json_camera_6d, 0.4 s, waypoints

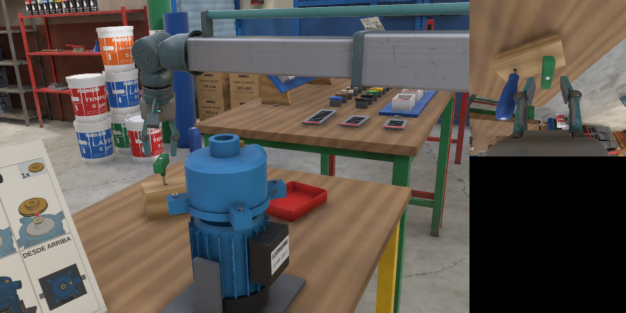R -170 -18 1010, -5 84 54, -100 0 -9, 46. Base. Camera 451, -5 -95 -31
{"arm": {"position": [-0.170, -0.018, 1.010], "rotation": [0.081, 0.537, -0.839, -0.996, 0.004, -0.093], "gripper": 0.046}, "base": [0.000, 0.000, 0.000]}

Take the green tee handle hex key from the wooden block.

{"arm": {"position": [-0.163, 0.027, 1.028], "rotation": [-0.061, 0.403, -0.913, -0.995, -0.096, 0.024], "gripper": 0.052}, "base": [0.000, 0.000, 0.000]}
